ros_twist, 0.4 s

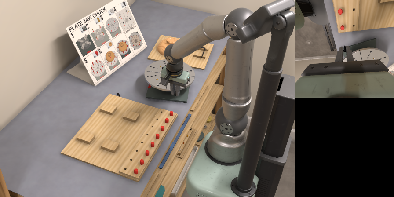R 315 -154 111, -1 -18 -98, 100 -2 0, 9. Base. Camera -130 1112 1205, 32 -70 -65, -91 -42 0

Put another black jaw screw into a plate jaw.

twist: {linear: {x: 0.041, y: -0.097, z: 0.045}, angular: {x: -0.57, y: 0.14, z: -1.07}}
gripper: {position: 0.000}
cmd_vel: {linear: {x: 0.000, y: 0.000}, angular: {z: 0.000}}
